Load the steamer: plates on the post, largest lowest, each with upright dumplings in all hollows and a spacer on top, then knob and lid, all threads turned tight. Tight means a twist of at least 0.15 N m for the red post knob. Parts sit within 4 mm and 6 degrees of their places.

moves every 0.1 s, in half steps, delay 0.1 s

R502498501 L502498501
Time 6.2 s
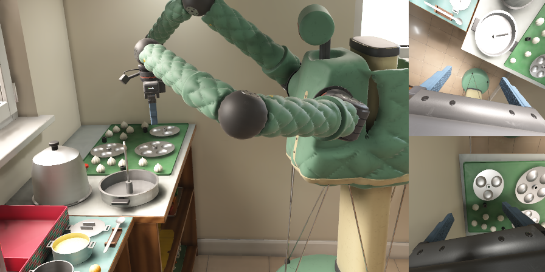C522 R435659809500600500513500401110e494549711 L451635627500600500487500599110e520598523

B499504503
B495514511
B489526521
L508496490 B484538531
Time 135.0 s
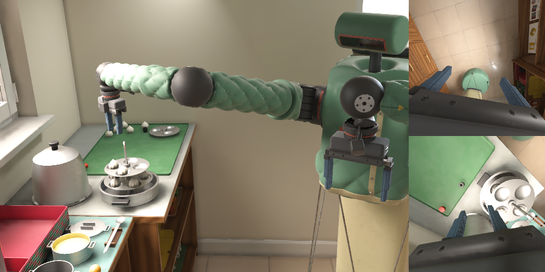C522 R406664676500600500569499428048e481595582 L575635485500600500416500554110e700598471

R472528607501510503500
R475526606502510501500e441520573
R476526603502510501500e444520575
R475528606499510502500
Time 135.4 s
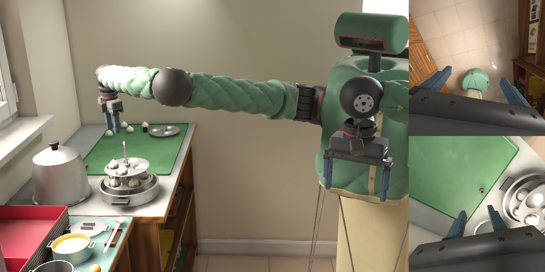C522 R400671698501600500564500423048e468598599 L575635485500600500416500554110e700598471

R473528605499510502500
R474528604500510500500
R473528605502510501500
R475528606502510501500
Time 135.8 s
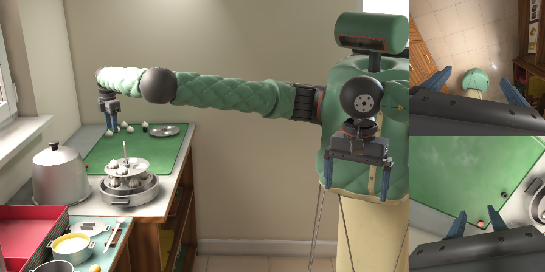C522 R394678720501600499558499418048e457604618 L575635485500600500416500554110e700598471

R474528608501510503500
R472528607499510502500e465532598
R473528605499510502500e471528600
R473528605502510501500e473536601
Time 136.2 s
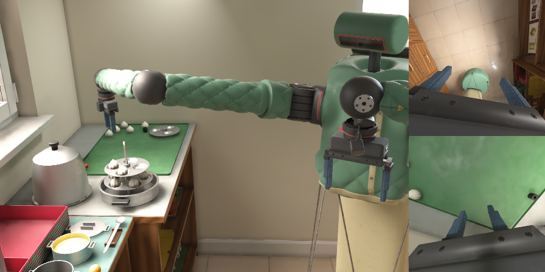C522 R387685746500600499551499414048e449610640 L575635485500600500416500554110e700598471

R474526602502510501500e478538599
R474526604499510502500
R474528604499510502500
R474528602501510503500
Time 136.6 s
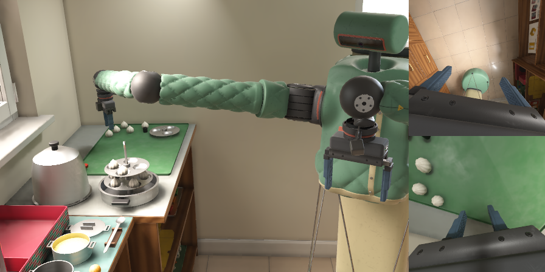C522 R381691765501600499545499411048e445617663 L575635485500600500416500554110e700598471

R475526595501508503500
R479520584501508503500
R482514566500506500500
R488508545500504500500
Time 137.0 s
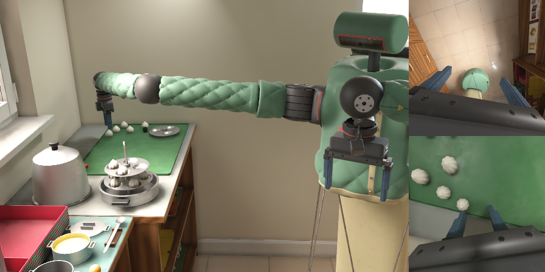C522 R376697784500600500540500408048e446624683 L575635485500600500416500554110e700598471

R494506532501504503500
R496502516501502503500e504502521
Re501502513
R501496503
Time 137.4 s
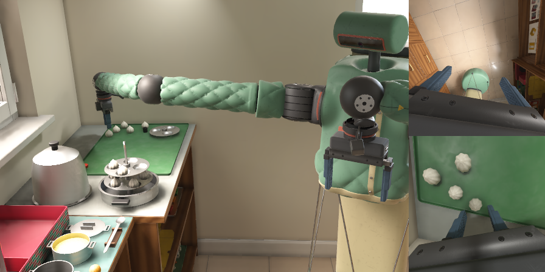C522 R374699790500600500538500407048e447625689 L575635485500600500416500554110e700599471

hold
hold
hold
hold
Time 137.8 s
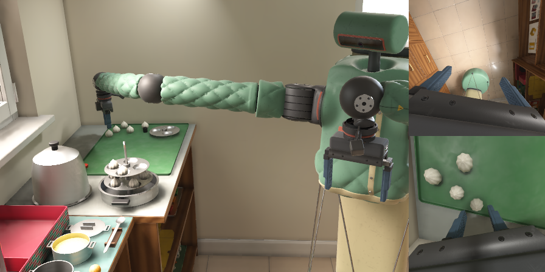C522 R374699790500600500538500407048e447625689 L575635485500600500416500554110e700599471

hold
R503494497
hold
R503494497
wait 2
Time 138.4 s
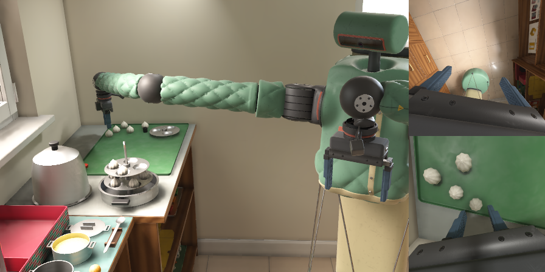C522 R374698789500600500538500407048e446625688 L575635485500600500416500554110e700599471

hold
R504504501
R503512503
R502526505
R500534504
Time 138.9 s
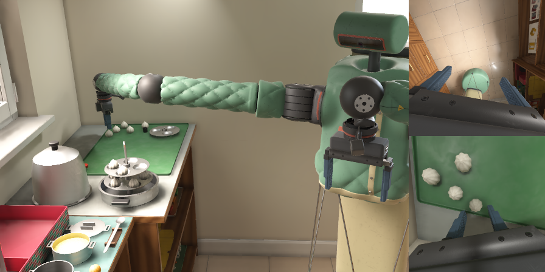C522 R374701790500600500538500407048e446626689 L575635485500600500416500554110e700599471

R501536503
R502528501500500500497
R504520500500500500496
R504512500
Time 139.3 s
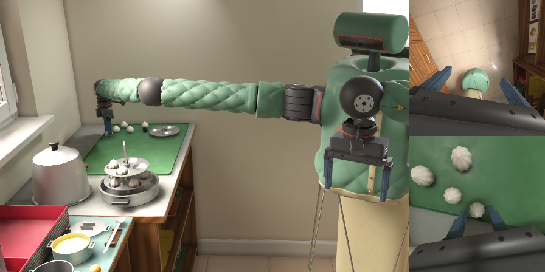C522 R374708790500600500538500407048e446629690 L575635485500600500416500554110e700599471

R504504500499500502497
hold
hold
R502496501500500500497
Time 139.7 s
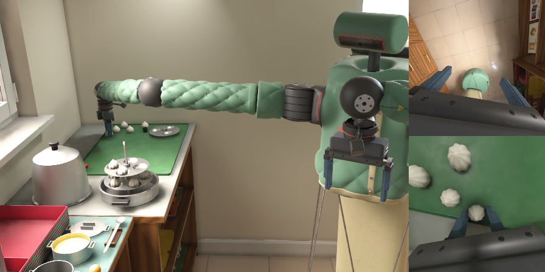C522 R374710790500600500538500407041e446629690 L575635485500600500416500554110e700599471

hold
R502496501500500500497
hold
R504496501500500500497
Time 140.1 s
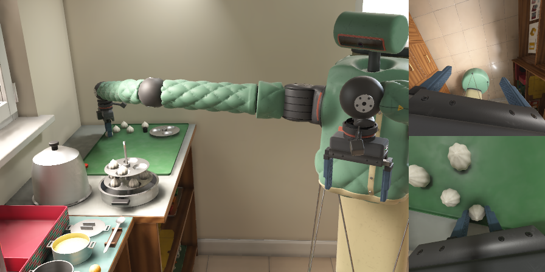C522 R374710790500600500538500407036e446630690 L575635485500600500416500554110e700599471

hold
hold
hold
R503484499
R503468499500500500497
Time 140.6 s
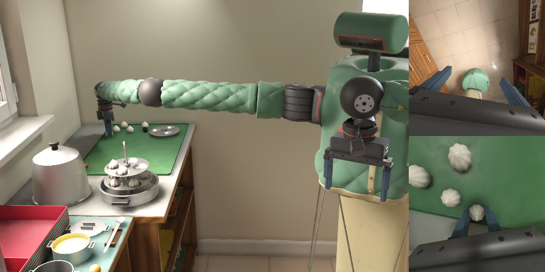C522 R374710790500600500538500407033e446629690 L575635485500600500416500554110e700599471

R503444499500500500496e501480496
R504426495
R508422486
R510430476
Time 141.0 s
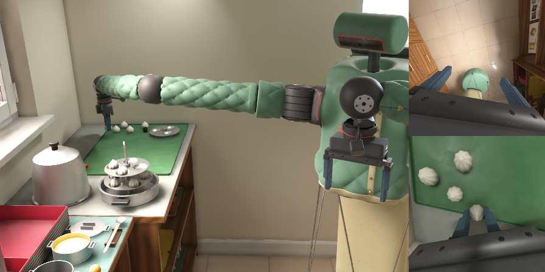C522 R374698789500600500538500407030e446624687 L575635485500600500416500554110e700599471

R510450474500504500500
R510468476500508500500
R513478473500514500500
R517476464500520500500
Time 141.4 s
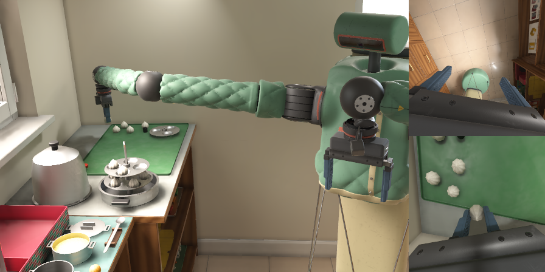C522 R376689784500600500534500406030e446620679 L575635485500600500416500554110e700599471

R523470442500526500500
R530464424500528500500e498480409
R535460408500530500500e504472392
R538458401498532499500e508478389
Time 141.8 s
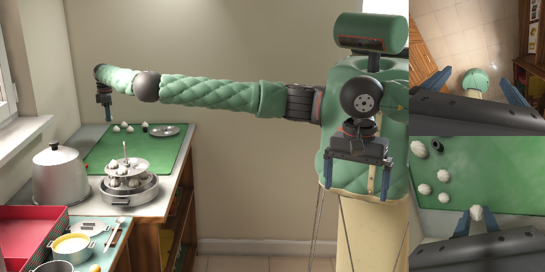C522 R381684771499600500516500401030e446615661 L575635485500600500416500554110e700599471

R539458397498534499500e511486386
R538458399498534499500e517486388
R538458401501536498500e522486390
R538458401501536498500e526490392
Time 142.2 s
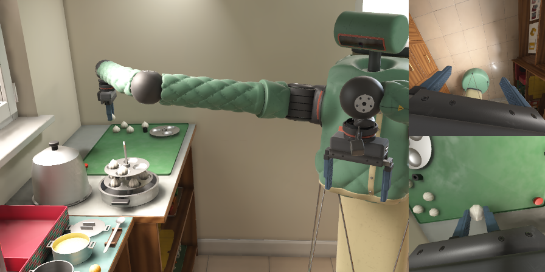C522 R388675749499600500491500400030e450610637 L575635485500600500416500554110e700598471

R538458399498534499500
R539456397498534499500
R538456399498534499500
R536458398499534497500
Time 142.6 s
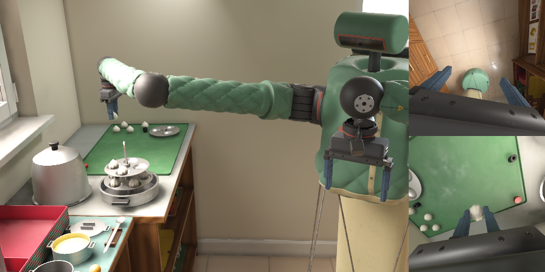C522 R396667728499600500466500406030e457608616 L575635485500600500416500554110e700598471

R538460399499536497500
R535462406500536500500e548498407
R530470419500532500500e542502422
R525478439500526500500
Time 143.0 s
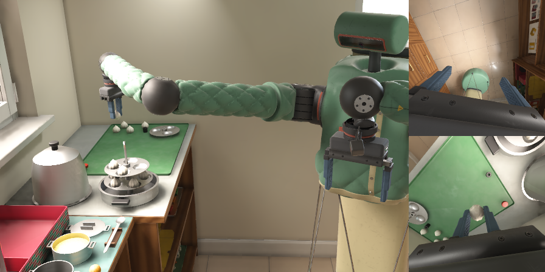C522 R404659706499600500441500419030e466606598 L575635485500600500416500554110e700598471

R521484448498520499500
R520486450498516499500
R526484435500518500500
R532482414500522500500
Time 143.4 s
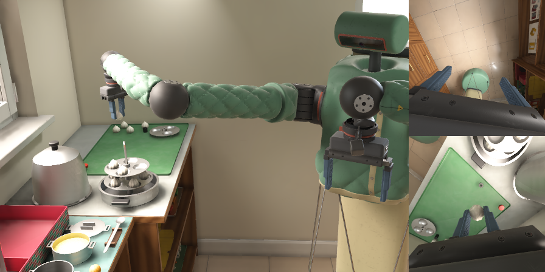C522 R407657696500600500432500427030e473608587 L575635485500600500416500554110e700598471

R538486399500528500500
R542492396500530500500e572522412
R538496399498532499500
R538496401498532499500
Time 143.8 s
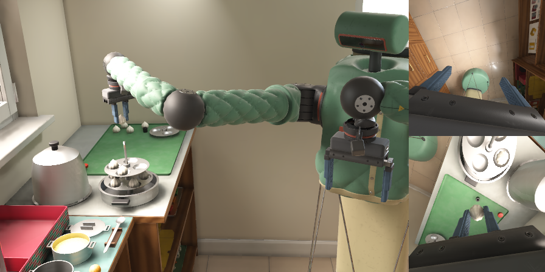C522 R415655674499600501419500442030e486611570 L575636484500600500416500554110e700598471

R532496414498528499500
R527496431500522500500
R519496452500516500500
R514498469501510498500
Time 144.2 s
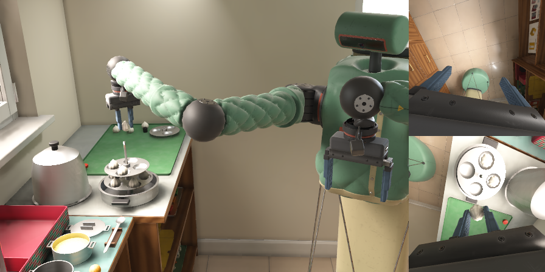C522 R421655657499600500409499459030e498615559 L575635485500600500416500554110e699598471

R508498486499506497500
R502498494
R501496498
R502496501
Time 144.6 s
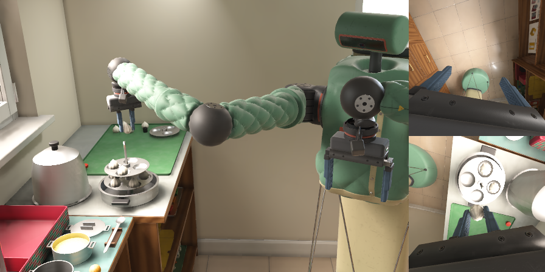C522 R422655654500600500407500462030e499615558 L575635485500600500416500554110e700598471

hold
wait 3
R501498503
R500498504
hold
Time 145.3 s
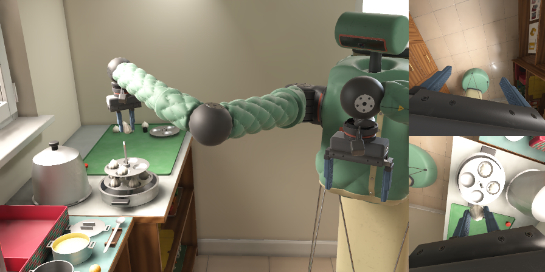C522 R422655654500600500407500462030e499615558 L575635485500600500416500554110e700598471

R503498503
hold
hold
R502506501
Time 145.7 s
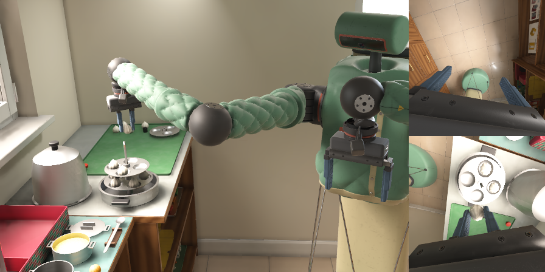C522 R422655654500600500408500462030e499615558 L575635485500600500416500554110e700598471

R502518501
R502538501499502502500
R501558498
R501576498e508546486
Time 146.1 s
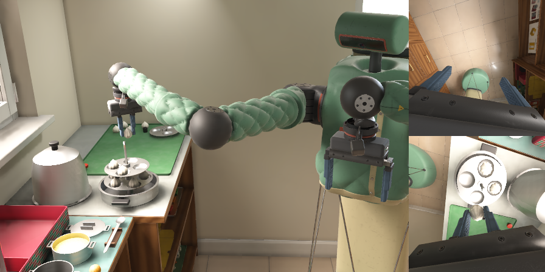C522 R422663654500600500407500463030e499620557 L575635485500600500416500554110e700598471

R502582501
R503572503
R501558503
R502542501
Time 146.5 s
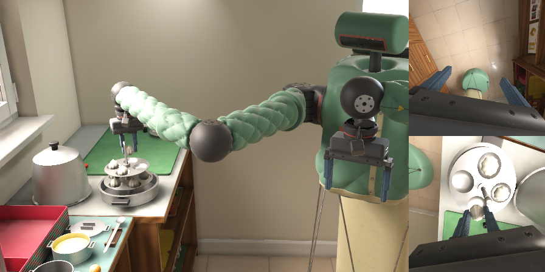C522 R422679654500600500407500463030e499628556 L575635485500600500416500554110e700598471

R502530501
R502518501
R502512501502500501515
R502506501
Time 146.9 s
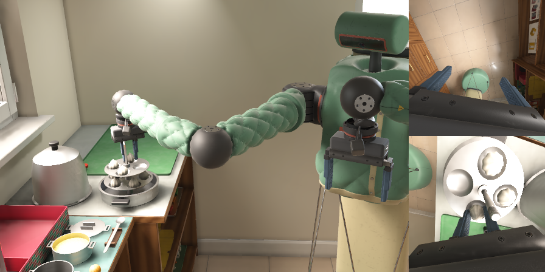C522 R422685654499600500407500463030e499632556 L575635485500600500416500554110e700598471

R501500503500500500500
hold
hold
hold
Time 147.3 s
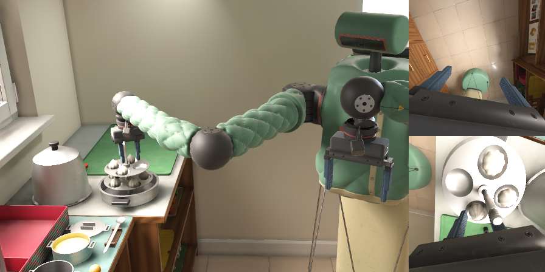C522 R422685654500600500407500463045e499632556 L575635485500600500416500554110e700598471

R502486501
R502472501
R501452503
R501438509
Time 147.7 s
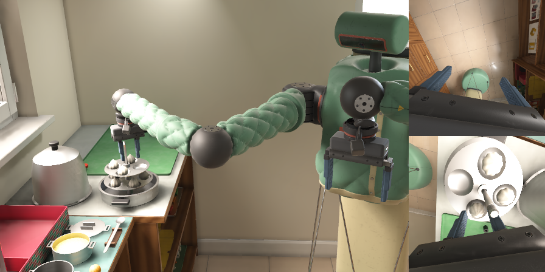C522 R422680654500600500407500463045e499630556 L575635485500600500416500554110e700598471

R497442523
R496462533500500500503
R496480531500506500500
R498492527500512500500e487498512
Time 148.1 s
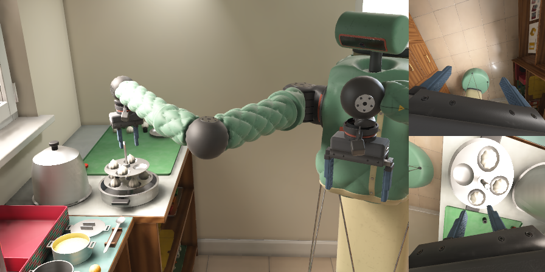C522 R421671659500600500407500464048e495625559 L575635485500600500416500554110e700598471

R496500531500516500500
R496504543500518500500
R491510565500524500500
R487514587499528502500
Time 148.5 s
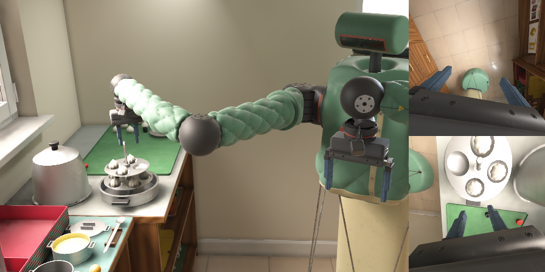C522 R420673668500600500403500477048e488625565 L575635485500600500416500554110e699598471

R485518602499530502500
R484518610500532500500
R485518608500532500500
R485516608500534500500
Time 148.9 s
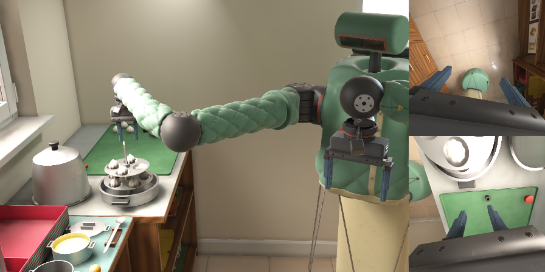C522 R416677690500600500400500500048e474627580 L575635485500600500416500554110e700598471

R486516611500534500500e444510577
R484518610502534501500
R485518613501534503500
R484516610499534502500
